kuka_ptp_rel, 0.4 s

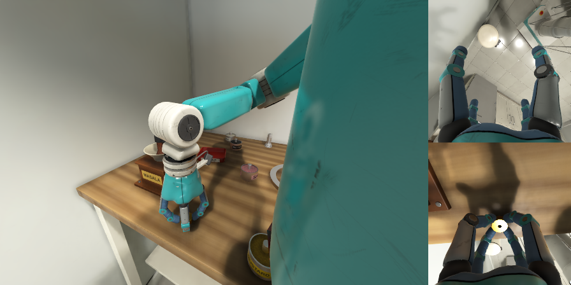R joints 44 61 -70 131 60 -83 -55, 296 -246 881, 0 0 -100, -68 73 -1, 22, tips 0 -17 123, 18 0 123, 0 18 123, -18 0 122. L joints 27 110 -12 111 -66 96 -66, 324 483 1190, 0 0 -100, 0 -100 0, 126, tips 0 73 123, 73 0 123, 0 -73 123, -73 0 123. Torso joints 525. Base. Head -59 22. Camera 124 -79 1156, 47 -79 -38, -86 -51 0

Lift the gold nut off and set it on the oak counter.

R: PTP_REL {A1 -0.54, A2 -0.30, A3 -0.45, A4 -0.70, A5 -0.85, A6 0.56, A7 -0.32}
R: GRIP(7.9)
